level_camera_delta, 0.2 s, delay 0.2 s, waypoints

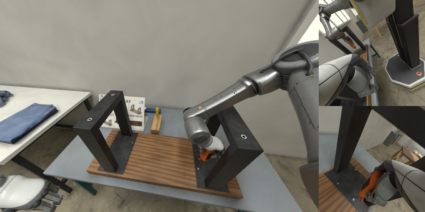R 241 511 285, -1 100 4, 100 1 8, 36, tips 14 25 134, 26 75 136, 8 78 136, -12 66 130. L -367 471 75, 0 100 0, -100 0 -9, 22, tips 15 -32 134, 26 -70 135, 7 -69 135, -11 -44 71. Base. Head -2 37. Camera 1421, 0 61 79, 100 0 0

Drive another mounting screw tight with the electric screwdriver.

R498512500500501499486t502540484i497476491m499485495r500502501 L500500500500500500501t500500500i500500500r500500499 B500499500
